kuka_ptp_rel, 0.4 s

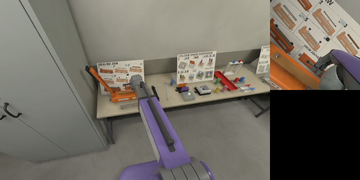R joints -4 84 97 -3 -47 6, 732 59 124, -1 0 -100, 100 0 -1, 38, tips 15 21 122, 24 74 123, 7 74 123, -9 31 78, -18 32 69. Torso joints 688. Base. Head -10 47. Camera 35 157 867, 67 -12 -73, -17 -98 0

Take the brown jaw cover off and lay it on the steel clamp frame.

PTP_REL {A1 0.04, A2 -0.75, A3 5.1, A4 -0.01, A5 0.76, A6 0.01}
SET_little({little_x -0.1, little_y -0.6, little_z 1.9})
